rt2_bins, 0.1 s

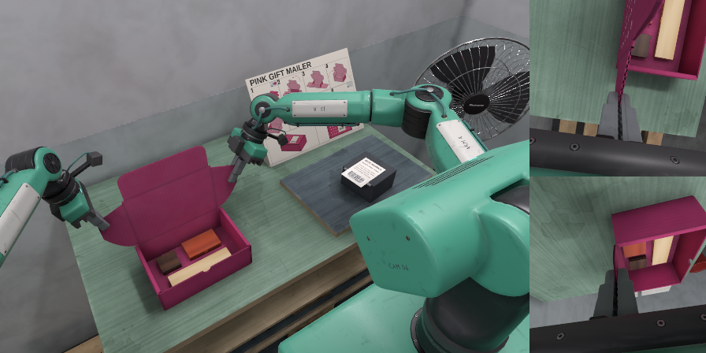R 691 -48 169, -3 56 -83, -100 0 3, 2. L 686 288 197, -3 -31 -95, -100 0 3, 2. Base. Camera 5 256 866, 63 -37 -68, -52 -85 -2

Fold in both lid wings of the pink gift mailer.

0 123 128 128 127 127 108 255 124 127 128 129 128 149 255 128 128 128
